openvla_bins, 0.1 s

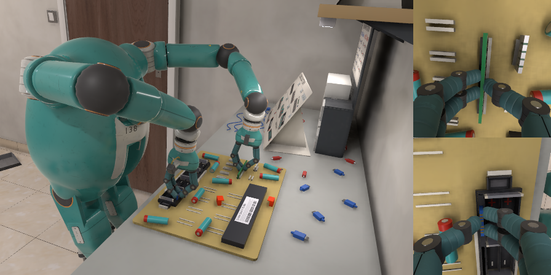R -79 161 941, -13 90 42, -93 -26 27, 0, tips 0 -9 144, 12 7 146, -12 8 146. L 128 101 1130, -13 90 41, 93 26 -27, 0, tips 0 9 145, 12 -8 146, -12 -8 146. Base. Camera 550, 6 -92 -38

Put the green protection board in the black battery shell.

128 128 128 128 128 128 2 128 126 128 128 130 128 128 130 128 128 124 126 128 128 128 0 128 128 128 128 128 128 128 128 128 128 128 128
